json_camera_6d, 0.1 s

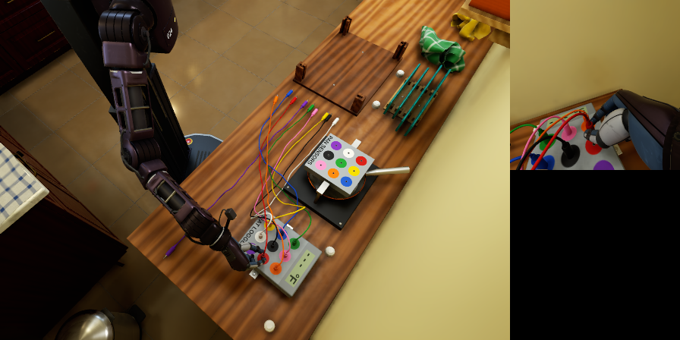R 18 234 813, 75 14 65, 23 86 -45, 2, tips 13 29 104, 13 50 106, 5 37 55, -8 35 49, -18 34 44. Base. Camera 942, -2 -46 -89
{"arm": {"position": [0.018, 0.234, 0.813], "rotation": [0.623, -0.487, -0.612, 0.231, 0.862, -0.450], "gripper": 0.002, "thumb": [0.013, 0.029, 0.104], "index": [0.013, 0.050, 0.106], "middle": [0.005, 0.037, 0.055], "ring": [-0.008, 0.035, 0.049], "little": [-0.018, 0.034, 0.044]}, "base": [0.000, 0.000, 0.000]}

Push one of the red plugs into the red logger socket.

{"arm": {"position": [0.019, 0.235, 0.816], "rotation": [0.613, -0.475, -0.631, 0.231, 0.872, -0.431], "gripper": 0.000, "thumb": [0.014, 0.037, 0.102], "index": [0.014, 0.043, 0.103], "middle": [0.005, 0.037, 0.055], "ring": [-0.009, 0.036, 0.049], "little": [-0.017, 0.034, 0.045]}, "base": [0.000, 0.000, 0.000]}
